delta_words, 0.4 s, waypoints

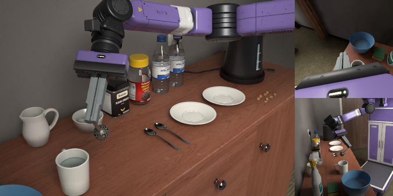R -114 362 615, -13 65 -75, -99 -5 12, 1. Camera 573, 0 46 89, 100 0 0

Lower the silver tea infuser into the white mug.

R left 68 up 14 near 17 tipnear 17 cw 7 close 1
